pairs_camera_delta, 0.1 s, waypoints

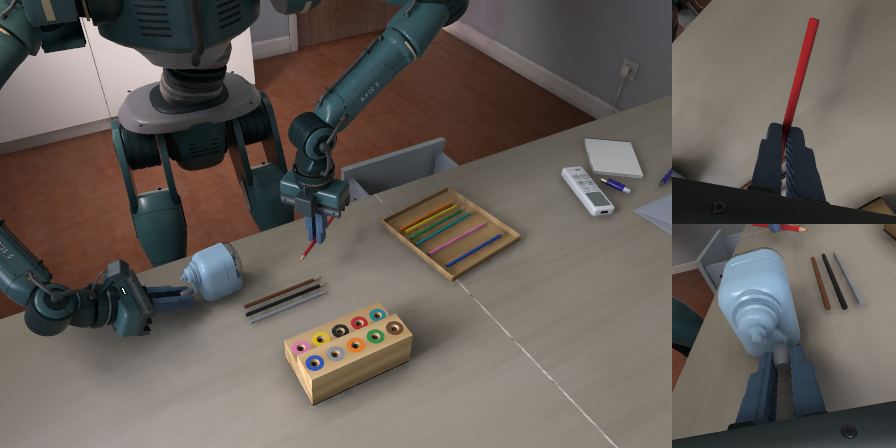R -259 124 984, 76 -1 65, 55 56 -63, 13. L -35 19 1052, 1 76 65, 91 26 -32, 6. Base. Camera 762, 0 -76 -65

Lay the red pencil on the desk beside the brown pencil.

R: position x=+0 y=+0 z=+0 rotation rx=-0.2 ry=-0.1 rz=-0.4 grip=-1 | L: position x=+26 y=+13 z=-1 rotation rx=-0.7 ry=-13.4 rz=-11.3 grip=-6 | base forward=+0 left=+0 turn_left=+0.0
